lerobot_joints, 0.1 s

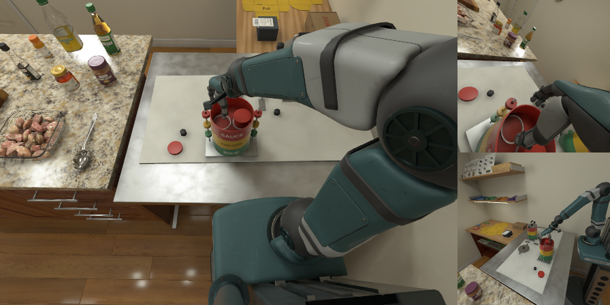R joints -21 -3 135 11 2, 449 165 239, 0 2 -100, 95 32 0, 69, tips 15 5 124, 24 88 125, 7 89 125. Torso joints 712. Base. Head -4 62. Camera 4 168 764, 46 -3 -88, -7 -100 0
{"j1.pos": -20.7, "j2.pos": -3.1, "j3.pos": 135.1, "j4.pos": 10.8, "j5.pos": 2.3, "grip.pos": 72, "thumb_x.pos": 15.3, "thumb_y.pos": 4.8, "thumb_z.pos": 124.5, "index_x.pos": 24.3, "index_y.pos": 88.3, "index_z.pos": 125.2, "middle_x.pos": 6.9, "middle_y.pos": 88.9, "middle_z.pos": 124.9, "t1.pos": 711.7, "forward.pos": 0.0, "left.pos": 0.0, "turn_left.pos": 0.0, "pan.pos": -4.3, "tilt.pos": 62.2}

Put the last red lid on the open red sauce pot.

{"j1.pos": -27.6, "j2.pos": 1.7, "j3.pos": 131.3, "j4.pos": 10.0, "j5.pos": 4.0, "grip.pos": 72, "thumb_x.pos": 15.5, "thumb_y.pos": 4.7, "thumb_z.pos": 124.5, "index_x.pos": 24.3, "index_y.pos": 88.5, "index_z.pos": 125.2, "middle_x.pos": 6.9, "middle_y.pos": 89.0, "middle_z.pos": 124.9, "t1.pos": 711.7, "forward.pos": -0.1, "left.pos": 0.0, "turn_left.pos": 0.0, "pan.pos": -4.2, "tilt.pos": 62.2}
